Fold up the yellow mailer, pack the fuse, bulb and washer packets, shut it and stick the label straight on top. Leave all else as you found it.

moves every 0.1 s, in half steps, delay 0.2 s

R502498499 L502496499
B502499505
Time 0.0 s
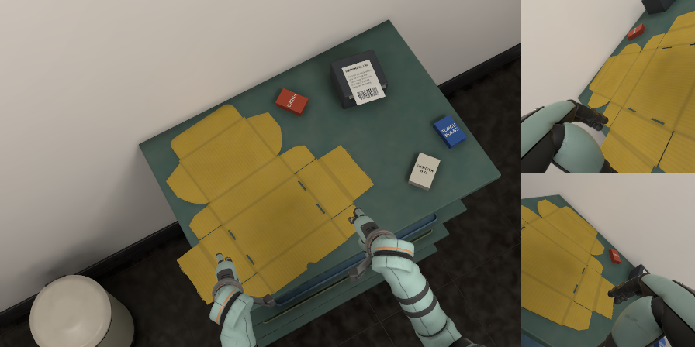C569 R536878357500600500469500595081t513490603i518589604m503590605e582879291 L464891337500600500531500405080t513510603i518411604m503410605e479881251

B509498519
B517496537
B523494551
L498502507 B527493559
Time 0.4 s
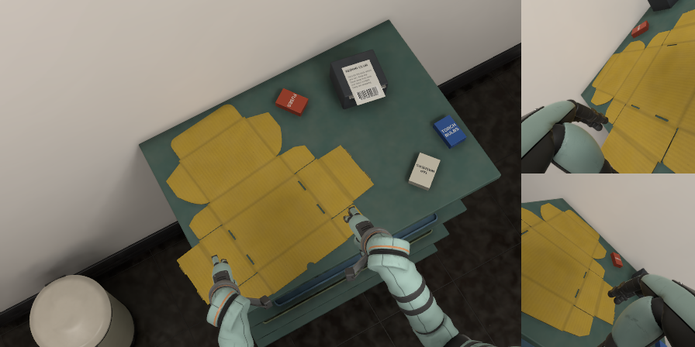C569 R530877359500600500464500593081t513490603i518589604m503590605e579879298 L459890335500600500536500407080t513510603i518411604m503410605e479881251

B528494561
B525495556
B519495544
B512497527
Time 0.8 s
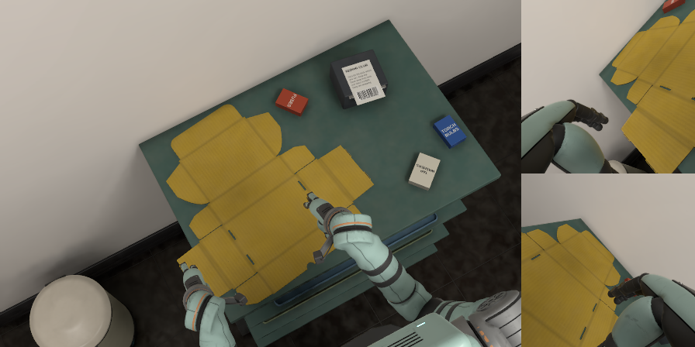C569 R506878369500600499446501584081t513490603i518589604m503590605e568879315 L441891331500600499554499416080t513510603i518411604m503410605e478881251

hold
hold
hold
hold
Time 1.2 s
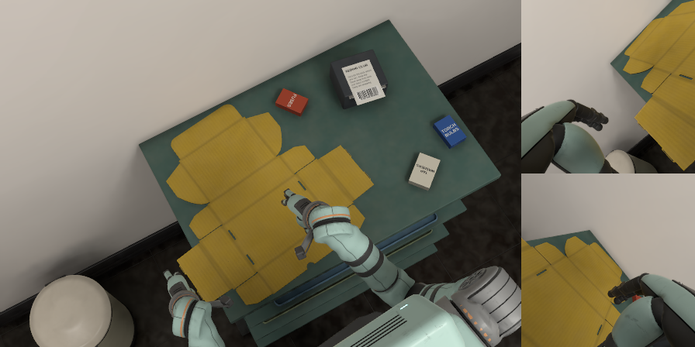C569 R502878368500600500444500583081t513490603i518589604m503590605e565879319 L438890329500600500556500417080t513510603i518411604m503410605e478881251

hold
hold
hold
hold
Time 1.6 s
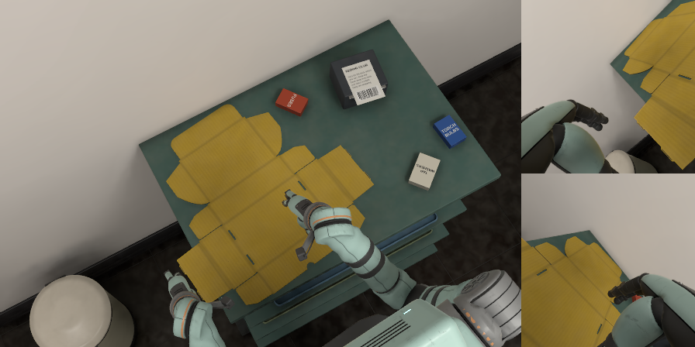C569 R502878369500600500444500583081t513490603i518589604m503590605e565879319 L438891330500600500556500417080t513510603i518411604m503410605e477881251

hold
hold
R502500499 L502500499e492502497
R500512500e519512531 L500510500e464510483
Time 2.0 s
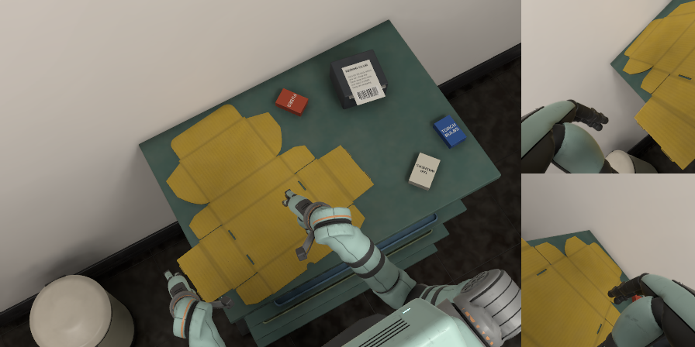C569 R502878369500600500444500583081t513490603i518589604m503590605e565879319 L438891329500600500556500417080t513510603i518411604m503410605e477881251

R500528500e533526556 L500528500e437524473
R503542500e535536562 L502542499e426532469
R503550500e535536565 L502550499499500498500e438536474
R500546500e531532560 L502548499e468540488
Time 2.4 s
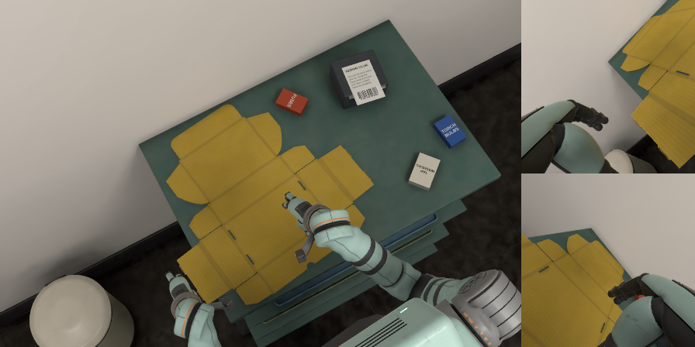C569 R502885369501600500444500583081t513490603i518589604m503590605e571884329 L438897329500600500557500418080t513510603i518411604m503410605e466886246

R502540499498500501500e518532548 L502540499e492542497
R503534497e505536527 L502532499e500544503
R503530497e495542510 L502528499e500544506
R502518499e483544502 L502518499501500502500e499544511
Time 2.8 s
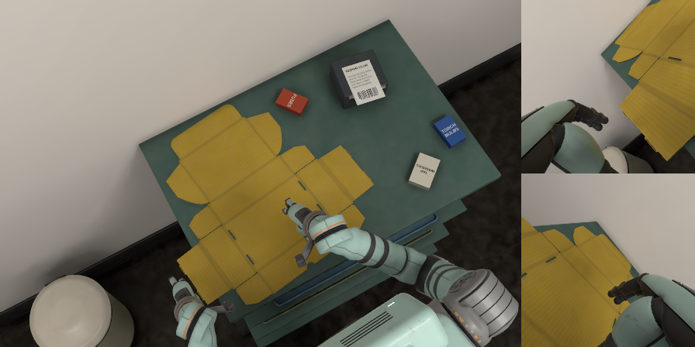C569 R502896369500600499444501583081t513490603i518589604m503590605e576892339 L438908329501600499557499418080t513510603i518411604m503410605e462895244

Re484526500 Le499526508
R502494499
hold
hold
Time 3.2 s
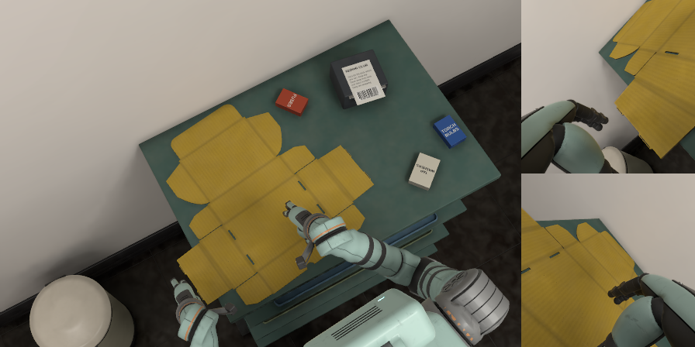C569 R502897369500600499444500583081t513490603i518589604m503590605e573898339 L438910330500600500556500417080t513510603i518411604m503410605e462901246

R502500499
hold
Rt500497499i500504498m500502499 L500498500
Rt500490495i500512494m500508496
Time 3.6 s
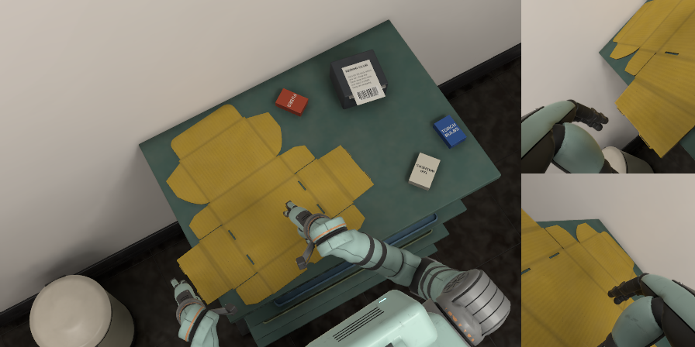C569 R502897369500600499444501583081t513490603i518589604m503590605e574898339 L438910329500600500556500417080t513510603i518411604m503410605e462901246

Rt499484491i500515491m500512493
Rt499484489i500517489m500518488
Rt498488490i500514488m500513490
Ri500510491m500509492
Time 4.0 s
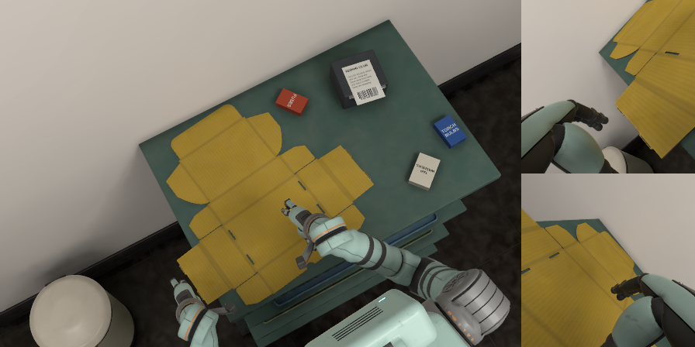C569 R502897369500600499444501583081t512474594i518603597m503605596e574898339 L438910329500600500556500417080t513510603i518411604m503410605e462901246

hold
Ri500502497
Rt502499499
Li499500500m500507500
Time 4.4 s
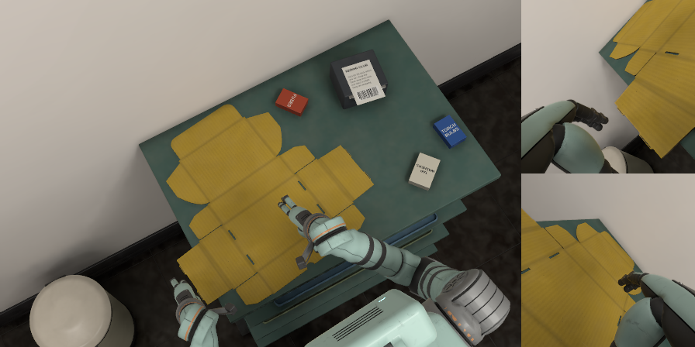C569 R502897369500600499444501583081t511469590i518610590m503610591e574898339 L438910329500600500556500417080t513510603i518411604m503410605e462901246

Li497500500m500525495
Li496500500m501545478
Li496500500m502544461
Li498500500m500527464
Lm500509481
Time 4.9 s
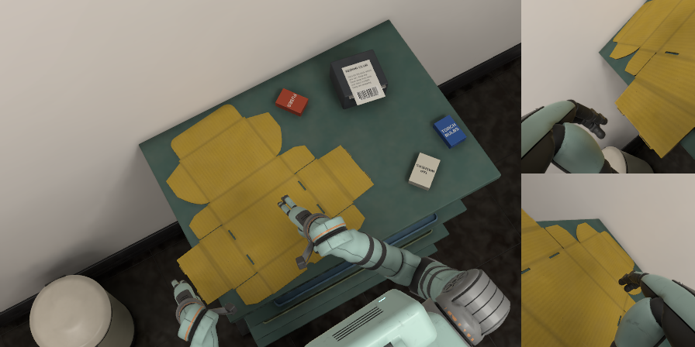C569 R502897369500600499444501583081t512469589i518610590m503610591e574898339 L438910329500600500556500417069t513510603i515411604m505446593e462901246

Li499499500m501502494
Lm501501496
R500500500500496500500 L511498501t500497501i499503501
R495506510500482500500 L545496509504502502500t500492501i500508500e514504498
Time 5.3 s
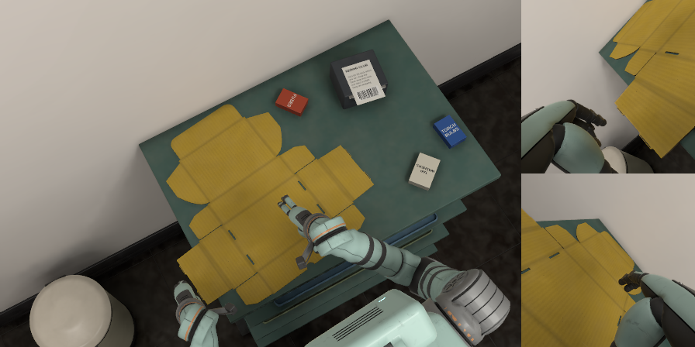C569 R502897369500600499444501583081t512469589i518610590m503610591e574898339 L438910329500600500557500417060t513511603i513412604m505463566e462901246

R490512519500470500500 L580492515508504503500t500489497i500512493e510502496
R488514523501466502500 L595492521510504505500t500488492i500512489e515504502
R488516523501464502500 L596494522508506506500t500489487i500510487e512504508
R488516523500464500500 L596492519508506503500t500491489i500503494e505500514
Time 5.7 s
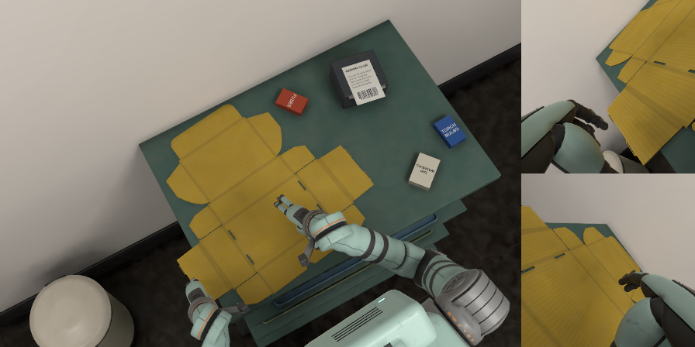C569 R500900373501600500429500571081t512469589i518610590m503610591e579894347 L452909333497600504555505417041t513499602i513426599m506464562e465901246

R487514522498464501500 L595494518508504503500t500496493i500503496e497498521
R487514522498464501500 L594494519508504503500t500498500i500501500e494496529
R487514522501464502500 L594494519508506503500t500494500i501508497m500500498e506498534
R490516522501464502500 L594494519508506503500t500499500i500501500m499500500e527500534
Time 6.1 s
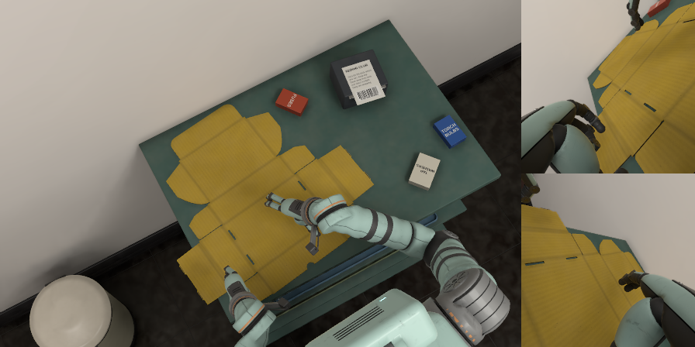C569 R497904378501600500412501548081t512469589i518610590m503610591e584889355 L474908337494599511552513415031t513491592i513431592m506464562e465901250

R489516520500464500500 L594494519508506503500t500494497i501505498m500500499e542502533
R487514522500466500500 L594494519508506503500t500502498i500497500m500500501e545500533
R487514522500466500500 L587502517508504503500t500502499e539498530
R487514522500464503500 L563532511505504503500i499496501e516498515
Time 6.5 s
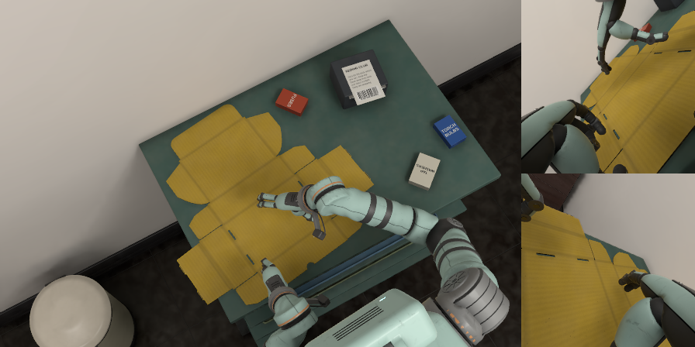C569 R495908382501600500403501526081t512469589i518610590m503610591e584885360 L492908341491598516548519414025t513487591i513435591m505464561e474902257

R487514522500464503500 L536556505e494500502
R486514520500466500500 L514538501e489500499
R486514520502464499500 L503510497
R489512515503464500500
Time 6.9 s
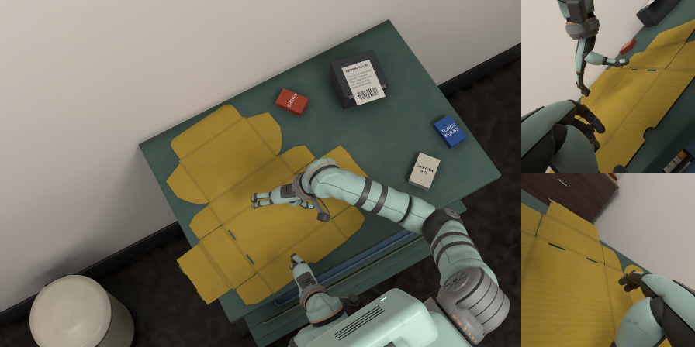C569 R492912388500600500400500499081t512469589i518610590m503610591e580882364 L504916344489597519546522414029t513490591i513431592m505464562e475901259

R492516512501468502500
R494540511500480500500
R494558508
R498546504 L499498498
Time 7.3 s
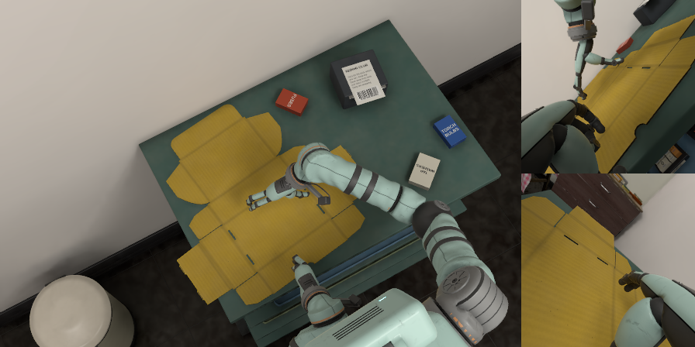C569 R490917392500600500403500474081t512469589i518610590m503610591e574880366 L504916344489597520546522414029t513490591i513431592m505464562e475901259

R500526500
R502522499502500499500t499500500
R505526493m500498502
R517526477m500498503
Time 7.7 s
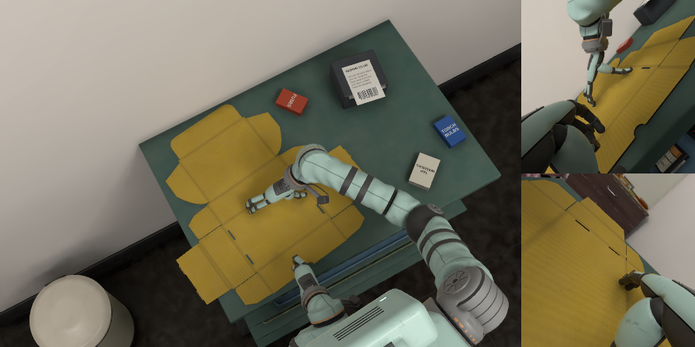C569 R489924393499600500404499472081t512468589i518610589m503612588e572881364 L504916344489597520546522414029t513490591i513431592m505464562e475901259

R531526460m501497504
R539524450t503501501m502495506
R539524453t506500501i501498502m503494506
Rt508500501m503493507
